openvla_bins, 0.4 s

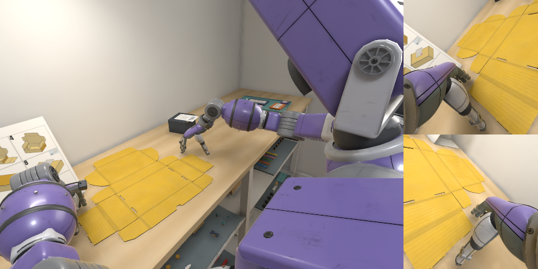R -31 75 928, 11 89 43, -94 -5 34, 96, tips 15 -12 123, 21 106 124, 4 106 125, -13 107 122. L -366 242 629, 7 92 39, 35 35 -87, 96, tips 15 12 123, 21 -106 124, 4 -106 125, -13 -107 122. Base. Camera 516, -4 -89 -45

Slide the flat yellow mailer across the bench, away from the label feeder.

131 139 132 128 128 128 255 128 128 128 128 128 128 128 128 128 128 128 128 130 139 131 128 128 128 255 128 128 128 128 128 128 128 128 128 128 128 128 128 128 128
